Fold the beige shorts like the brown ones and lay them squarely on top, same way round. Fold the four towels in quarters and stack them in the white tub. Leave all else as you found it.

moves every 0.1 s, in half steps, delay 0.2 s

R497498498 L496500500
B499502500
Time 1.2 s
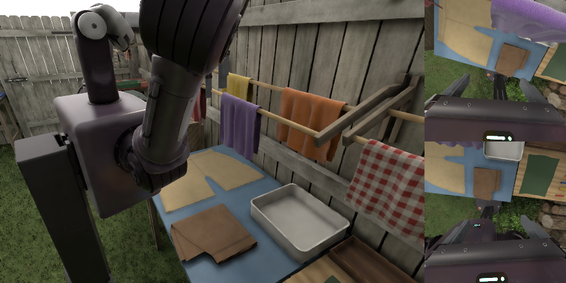C526 R499533397500600500565500424110e496500320 L488560473500600500565500424110e410495464

L498498499 B497507500
L496498500 B494515500
R491498504 B490523500
B487530500
B484537500
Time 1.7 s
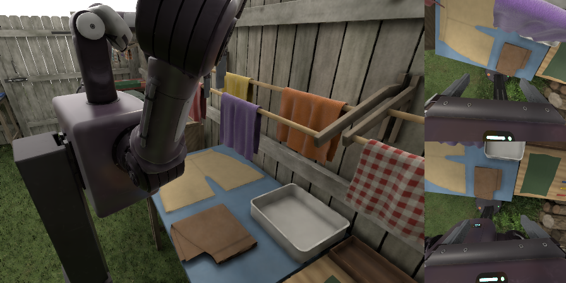C526 R494534399499600500565501424110e490500323 L484560475499600500565501424110e404495467

B481543500
B479548500
B477552500
B476556500
B474559499
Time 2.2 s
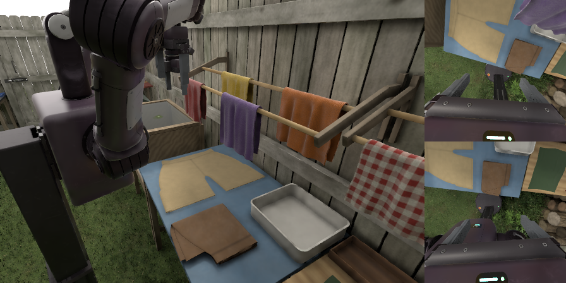C526 R469533412500600500565500424110e466500335 L459560487500600500565500424110e381495479

B473562499
B473564500
R493498500 B473565500
B472564500
B473562500
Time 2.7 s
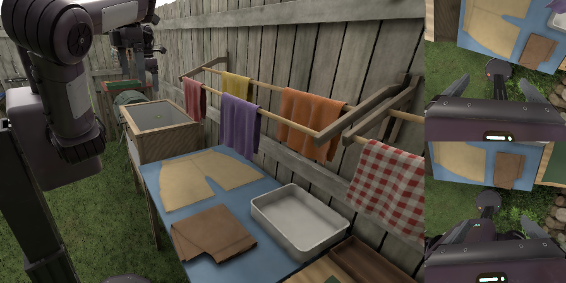C526 R435533428500600500565500424110e433500351 L425559504500600500565500424110e347495495

B474560500
B475557500
B476554500
B479549500
B481544500
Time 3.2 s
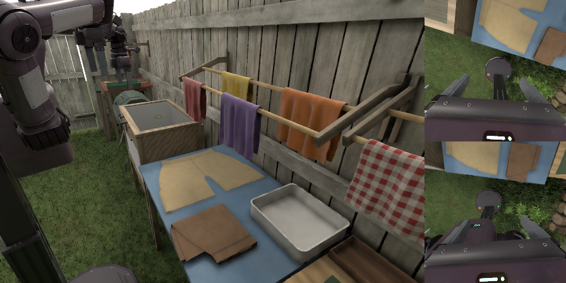C526 R403533444500600500565500424110e401500367 L393560519500600500565500424110e316495511

B483538500
B486532500
B489525499
B493518499
B496510500
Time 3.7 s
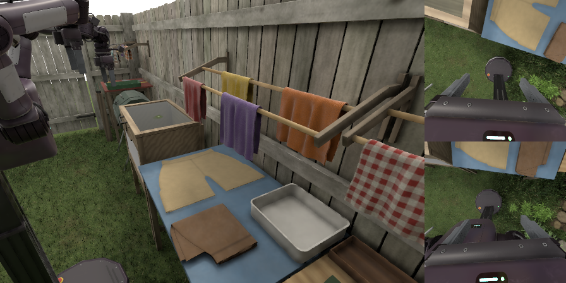C526 R383533454500600500565500424110e382500376 L373560529500600500565500424110e296495521

hold
hold
hold
hold
hold
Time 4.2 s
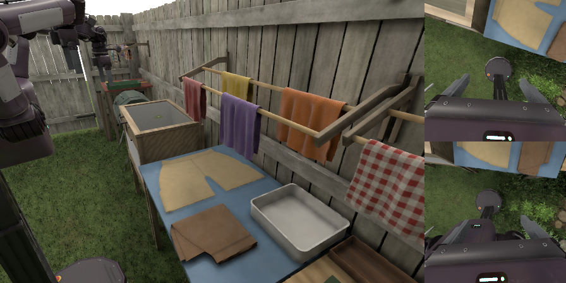C526 R382533454500600500565500424110e379500377 L372560530500600500565500424110e294495522

hold
hold
hold
hold
hold
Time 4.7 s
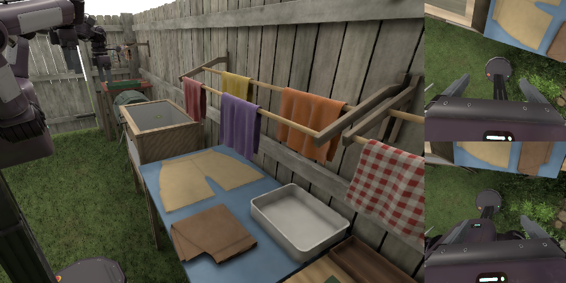C526 R381533454500600500565500424110e379500377 L371559530500600500565500424110e294495522

hold
L498500499
L502504501503502499500
L509510505504504498500
L518514506505506496500
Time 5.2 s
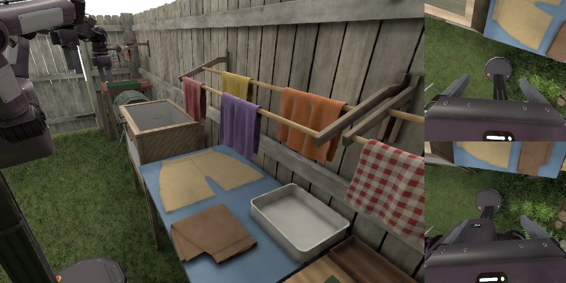C526 R382533454500600500565500424110e379500377 L372560530500600501564501423110e294495522

L525518508507508497500e524512519
L532524509508510495500e530516525
L539528509509512493500e529520526
L546530509511512490500e531522526
L551534507510512487500e534526529
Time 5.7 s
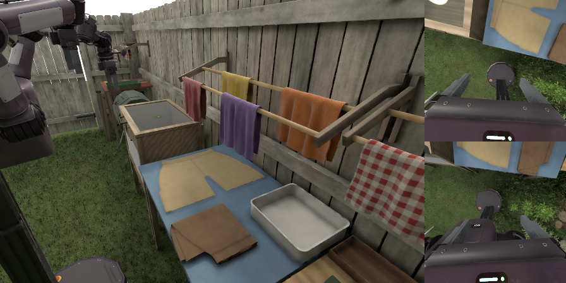C526 R382533454500600500565500424110e379500377 L381566532504600507558503418110e300499527

L558536504509514485500e536532533
L565538504510514483500e540538535
L571538502510514480500e543542537
L575538498509512477500e543548537
L579538496508510475500e543554537
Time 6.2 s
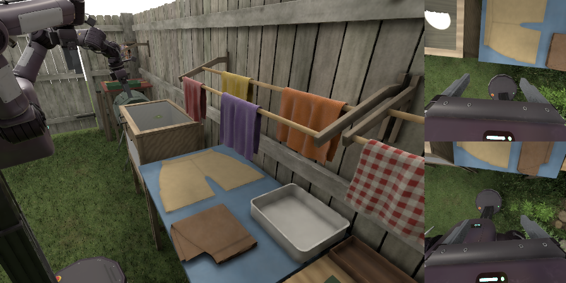C526 R382533454500600500565500424110e379501377 L398576534520597515547504412110e310508536

L582536495507508472500e543560537
L582532495504504470500e540566538
L581528497503500467500e539572537
L578526502503496464500e535580535
L572524508503490464500e530584532
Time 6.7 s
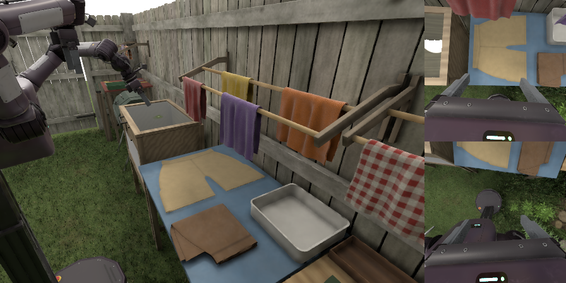C526 R382533454500600500565500424110e379500377 L422586533545588518543497410110e321524546

L567522516500484465500e530590527
L558522527499480467500e524594526
L545524541501474468500e517598522
L531528553500466469500e509600517
L516532563499462474500e507602511
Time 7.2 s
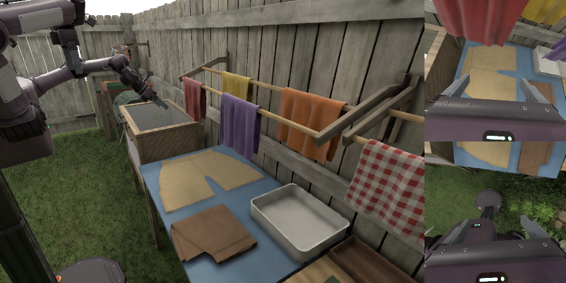C526 R382533454500600500565500424110e379500377 L440593539566570528554483418110e328548553

L505536570500458477500e505602508
L499536564499458478500e502600497
L499526548496462479500e501596491
L505510526490468478500e501596479
L511498509483476478500e502590469
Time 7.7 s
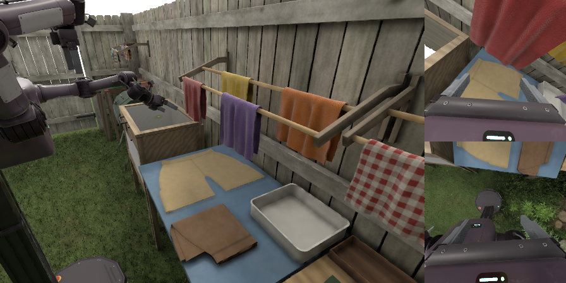C526 R382533454500600500565500424110e379501377 L443602556564557551575467443110e329576553

L513490501476480481500e505582464
L508488507475480483500e505572461
L498500520473480486500e500566461
L482516534470478492500e496562460
L469532544470476496500e494558459
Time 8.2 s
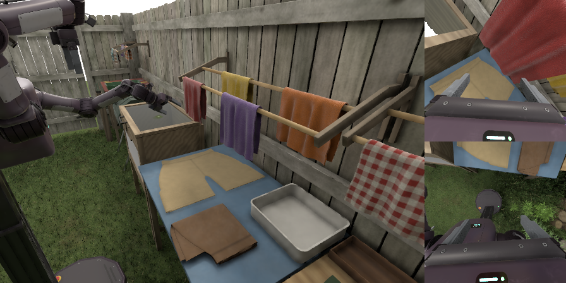C526 R382533454500600500565500424110e379501377 L445602559562559552578445470110e329598543

L457548549468476499500e491554460
L449562547467476504500e490548459
L442572542467476508500e488542461
L437582535469478509500e487538462
L436584529469480509500e488534465
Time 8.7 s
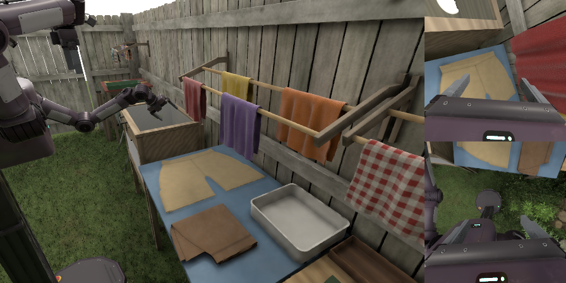C526 R382533454500600500565500424110e379500377 L433617572549576543582443507110e327614531

L436582522469482509500e489530468
L438578514472486509500e490526471
L442572507476488509500e490520473
L448564502479488508500
L454554499482490508500
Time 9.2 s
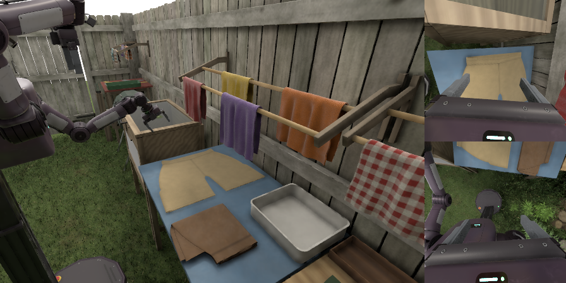C526 R382533454500600500565500424110e379501377 L417640577536589526583456534110e323622522

L463540496485492505500
L472530497488494505500
L482518499
L491506499497500501500
hold
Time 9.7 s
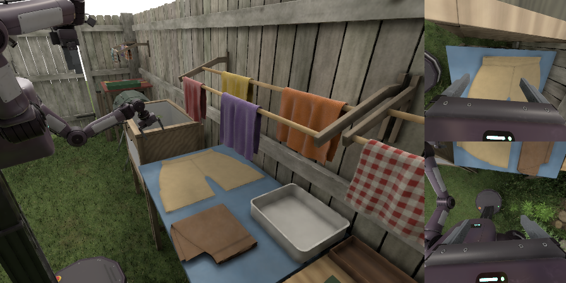C526 R382533454500600500565500424110e379500377 L408651577530594517583466545110e321625518

L498498499
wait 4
L496496500
hold
hold
hold
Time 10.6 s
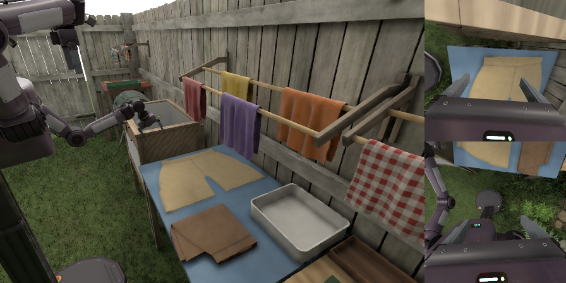C526 R382533454500600500565500424110e379500377 L408650577530594516583466545110e321625518

hold
R497498498502502501500
R498498496504506505500 L497498498
R500496496506510510500
R500494496508514514500
R503494495510518518500
R506494494511520521500
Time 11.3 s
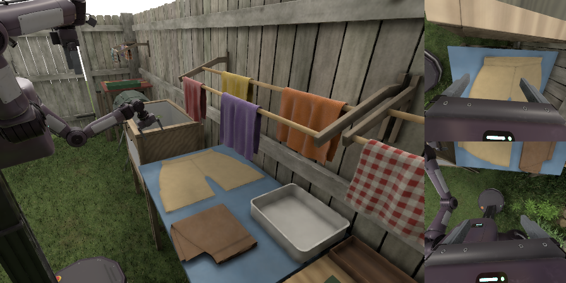C526 R382533454494600503560506420110e380502375 L408650577530594516583466545110e320625518

R506492494512524526500
R508488495515528530500e513522475
R511486497516530535500e512526472
R513484498516532540500
R515482498517534545500
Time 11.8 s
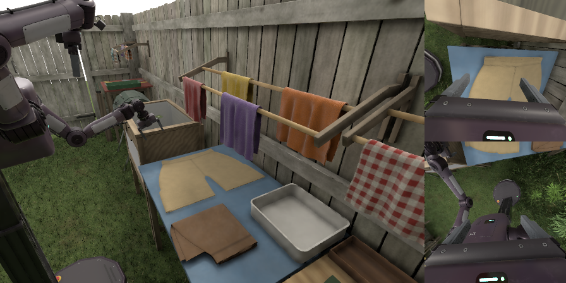C526 R385531453473594519537528411110e384509367 L408650577530594516583466545110e321625518

R523480497518536548500
R529478498517536554500
R534476502518536560500
R542476504517534566500
R549476504516532570500
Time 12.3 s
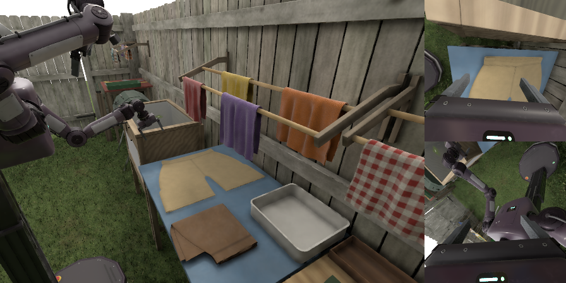C526 R392526452445569547487549413110e391523357 L408650577530594516583466545110e321625518

R560480505515530576500
R569486509513526580500
R577494511510522585500
R584504515510518589500
R589514523508514593500e537592504
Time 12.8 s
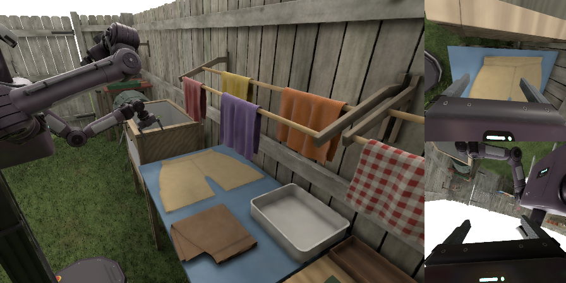C526 R410521454431514571434529431110e400544352 L408650577530594516583466544110e320625518

R592530533504508595500e537598513
R594544546502502599500
R597560564503500602500
R601574585500502602500e535596544
R599582600497510596500e530576551
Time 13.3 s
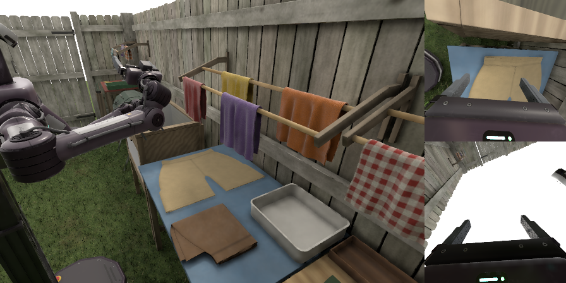C526 R437529463454455576431464437110e410569357 L408650577530594516583466544110e320625518

R595578603494520580500e526564550
R594576593488530563500e521552547
R595570579483540548500e518536541
R595566563477550535500e516528540
R593566551471554525500e515522537
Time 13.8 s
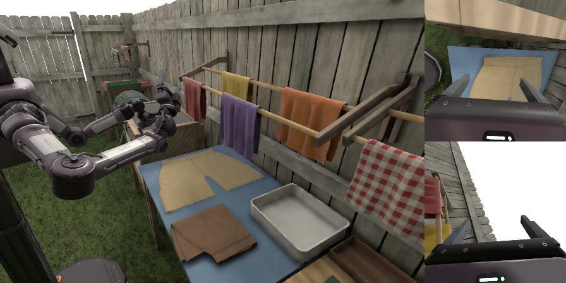C526 R464551489510442581467421448110e416585369 L408650577530594516583466545110e320626518

R591566538464554518500e515518537
R585566525458554512500e514518539
R576564513453554509500e513518540
R565564504448552506500e512518542
R557560494444548504500e513516545
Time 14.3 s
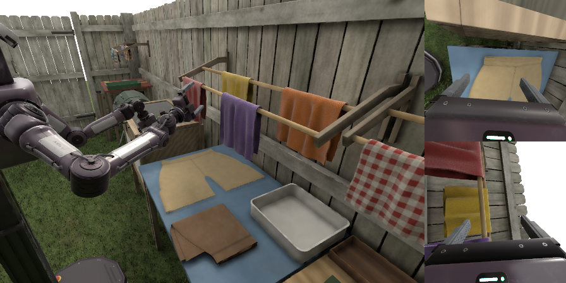C526 R489571501559474577469405492110e419590378 L408650577530594516583466545110e320626518

R546558485443544506500e512516547
R533554480440540506500e511514548
R524550475439536508500e510514550
R516542470443532510500e508516553
R508532467446530512500e505520559
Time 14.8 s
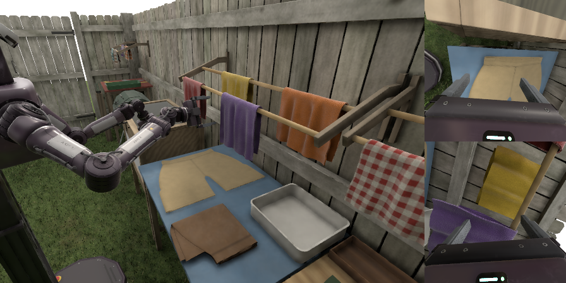C526 R503588499586513549483416552110e422594389 L408650577530594516583466545110e320626517

R502526469452528518500e502524567
R498526476465526524500e496530577
R496528484484524530500e488536579
R493538491503522534500e481538575
R493548496514520536500e476536567
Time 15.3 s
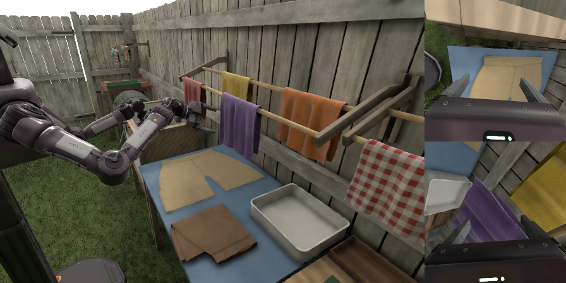C526 R505597492589542514513445583110e421602406 L408650577530594516583466545110e320626517

R492558498519518535500e473534561
R489566498521518536500
R487572499521518536500
R481576500520516533500
R476578502518514532500
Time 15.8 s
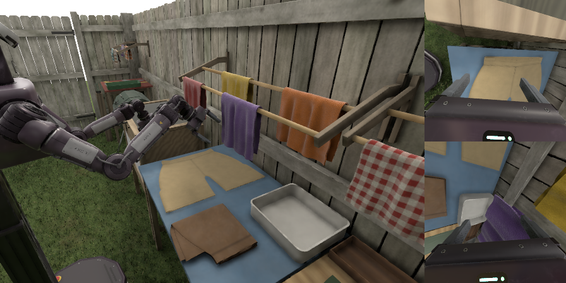C526 R504613491572569508546445569110e413612421 L408650577530594516583466545110e320626517

R471578502516514533500
R468574502514512531500
R467570501511510528500
R466562503509510524500
R466556503508508521500
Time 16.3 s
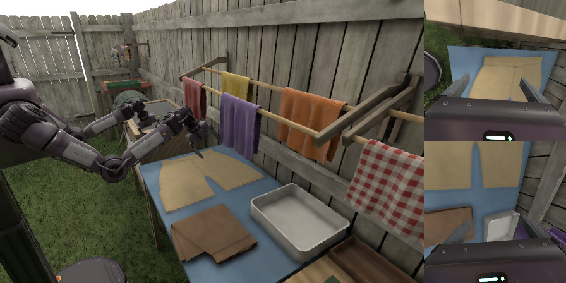C526 R497634491549586513570453554110e405618429 L408650577530594516583466545110e320626517

R470546503508506518500
R473540503504506516500
R477530503503504514500
R484520500502502508500
R488510500502502504500
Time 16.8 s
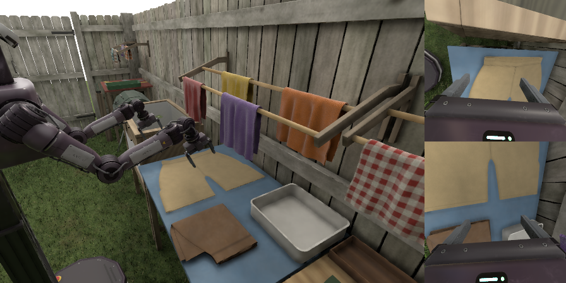C526 R490648492533593515581464546110e400621433 L408650577530594516583466545110e320626517

hold
R497496498500500500500
R498496499
hold
R498498499500502500494 L497500501500500500494
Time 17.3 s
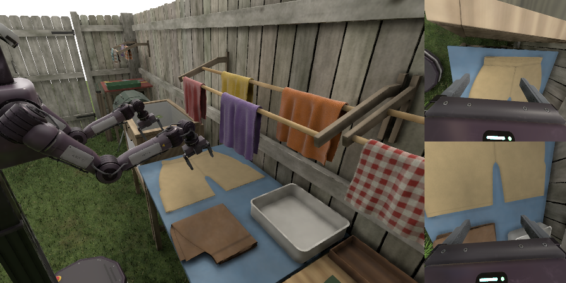C526 R488651492530594516583466545110e399621434 L408650577530594516583466545110e320626517

R497498498506512501500
R494498499511526504487 L497498498499498502487
R493498500513534505500 L497498498
R493498500514534504484 L496498500499500502494
R494498499514534504500
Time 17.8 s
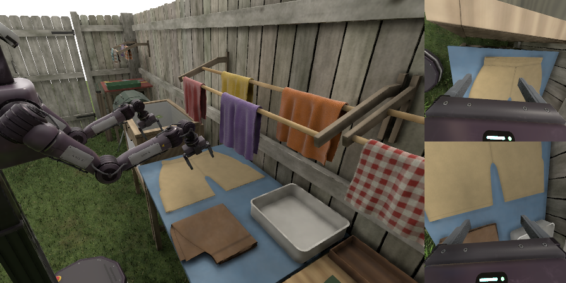C526 R488651492530594518589466531099e398622434 L408650577529594516583467545097e321626518

R496496500513534505494 L498498499499500502494
R496496500513534505500
R496498500514534504494 L498498499499500502493
R494498499514534504500 L497500498
R494498499516534505493 L497500498499500502494
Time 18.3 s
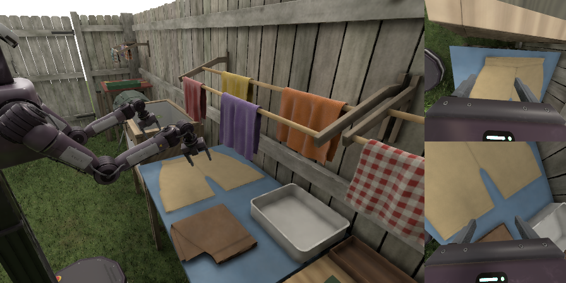C526 R487651492532593520595468496079e395624434 L408651577528595515583468546079e321625518

R496498500515534506500
R496496500513534505494 L496498500499500502494
R496496500514534504500
R495498497514534504494 L496498500499500502493
R495498497513534505500
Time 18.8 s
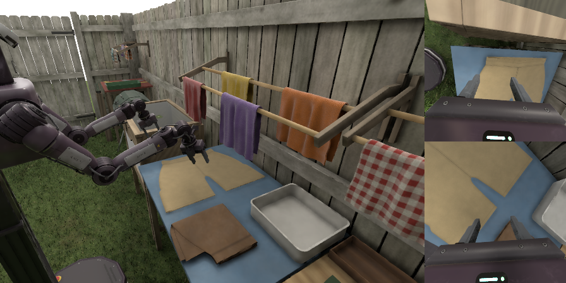C526 R487650492534591522589476462065e393625435 L408651577526596514584470546066e322624519

R494498499513534505493 L498498499499500502494
R496498500514532504500
R497498498514532504494 L498498499499500502493
R495496497513534505500
R494496499513534505494 L497498498499500502494
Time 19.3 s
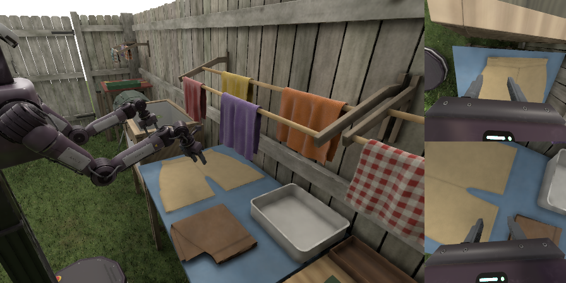C526 R486650492537590522573486433047e391626435 L408651577525596513584472546047e322624519

R496498500514534504500
R496498500514532504500 L497500498499500502500
R497498498510522503500
hold
hold
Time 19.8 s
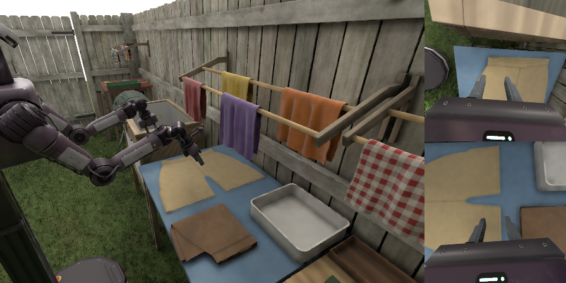C526 R485650492540589522549499413040e390626436 L407651577523597512585474546040e323623520

hold
hold
R497496498
R495496497
hold
hold
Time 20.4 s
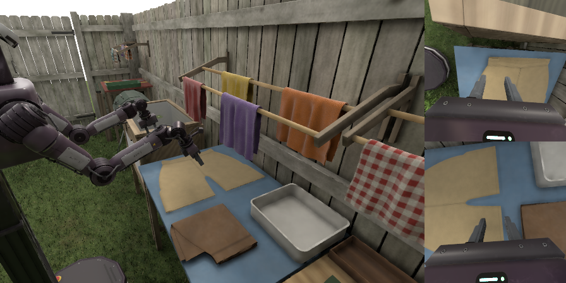C526 R485650492540589522548500412040e390626436 L407651577523597512585474546040e323623520

hold
L497500501
R498506499e504504509 L497508501e504506505
R498520499e504516509 L498520499e504518505
R497532501e505530508 L497532498e504530505
R497542501e503536507 L498542499e502536504
R498550499e499540506 L498550499e502540501
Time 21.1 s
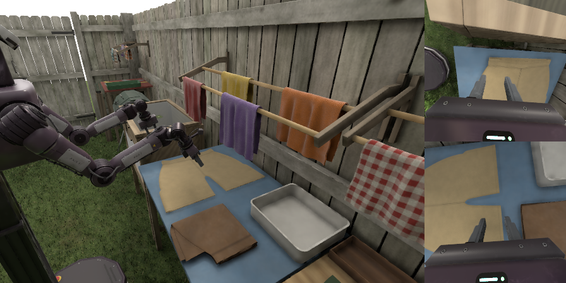C526 R485653492540589522548500412040e390630436 L407654577523597512585474546040e323628520

R497548498e500538504 L498548499e502538501
R497540498e501536505 L497542498e502536504
R497534498e504534505 L497534498e504534505
R498536499e504534505 L497536501e504534505
R498536499e504534505 L497534501e505534503
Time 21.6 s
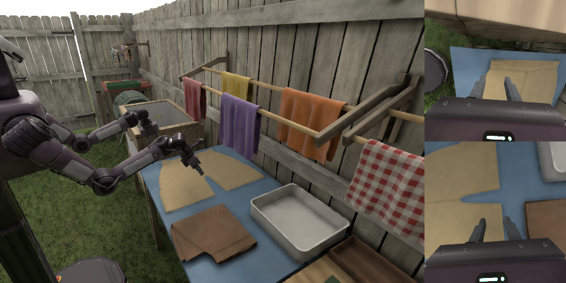C526 R485666492540589522548500412040e389642436 L407667576523597512585474546040e322639520

R498536499e504534505 L498536499e505536503
R497536501e504536505 L498538499e504536505
R496538500e504536505 L498538499e504536505
R497536498e504536505 L498536499e504536505
R498538499e504536505 L497538498e503538502
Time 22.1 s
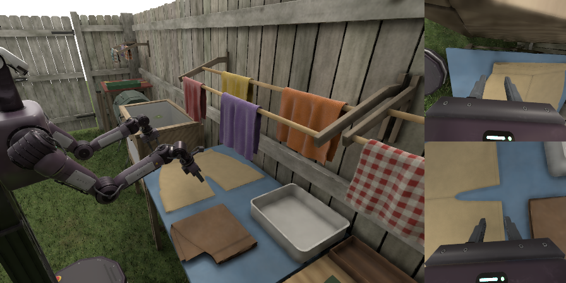C526 R485677492540589522548500412040e389653437 L407678577523597512585474546040e323650520

R498538499e504536505 L497538498e503538502
R498538499e504536505 L498540499e502536504
R498536499e504536505 L498538499e504536505
R498532499e505536503 L497532501e504536505
R498522499e508530502 L497522501e507530504
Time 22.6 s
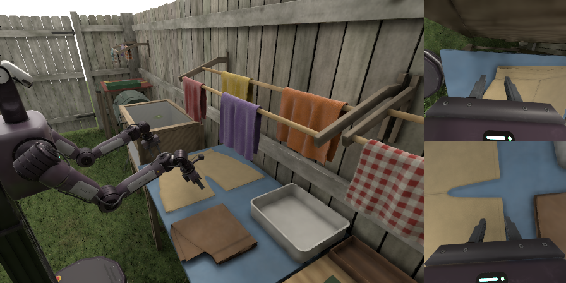C526 R485688492540589522548500412040e389664437 L407689577523597512585474546040e323661520

Re508514502 Le505514503
hold
R497498498
hold
hold
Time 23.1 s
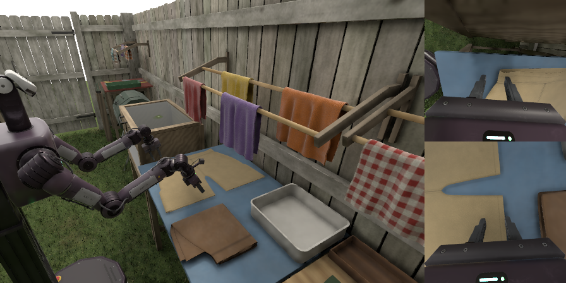C526 R485692492540589522548500412040e390668436 L407693577523597512585474546040e323666520

hold
B502500500
B506499500
L498500499 B512497500
B518496500
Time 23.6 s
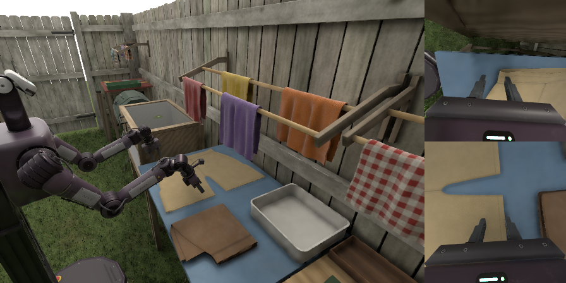C526 R485692492540589522548500412040e391668437 L408693577523597512585474546040e324666521

B524495500
B528494500
B532493500
B536492500
B540491500
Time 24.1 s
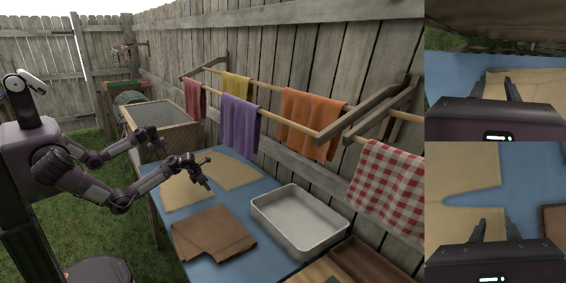C526 R497692498540589522548500412040e403668443 L419693583523597512585474546040e336665527

B543491500
B545490499
B547490499
B549490500
B550489500
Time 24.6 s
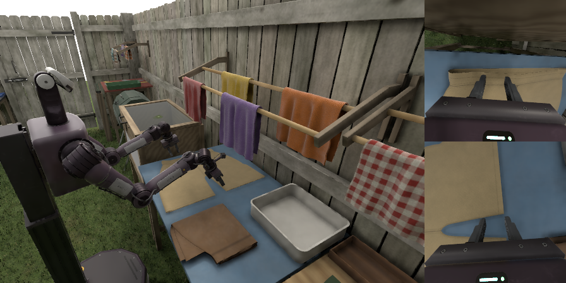C526 R518692509540589522548500412040e425668455 L440693594523597512585474546040e358666538

B550489500
B549489500
B548490500
B546490499
B544491499
